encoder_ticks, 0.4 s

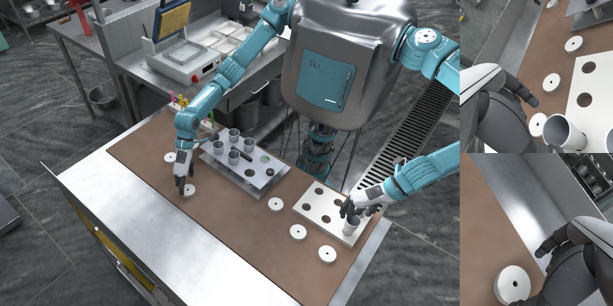R joints 54 14 -33 46 41 -52 -13, 649 -196 915, 0 0 -100, 92 39 0, 46, tips 15 5 124, 15 89 125, 6 43 75. L joints 75 74 -93 105 92 -35 -21, 445 321 986, 0 0 -100, -71 71 0, 40, tips 15 -9 124, 15 -84 126, 7 -43 74. Torso joints 412. Base. Camera 1056 378 1798, -51 -45 -73, -65 76 -2
2660,2203,1667,2572,2514,1453,1904,46,15,5,124,15,89,125,6,43,75,2900,2891,988,3240,3098,1646,1811,40,15,-9,124,15,-84,126,7,-43,74,412,0,0,2048

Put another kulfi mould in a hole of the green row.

2660,2203,1667,2573,2514,1452,1904,46,15,4,124,15,89,125,6,43,75,2863,2870,979,3210,3092,1687,1794,33,15,-13,124,15,-79,126,7,-44,73,412,0,0,2048
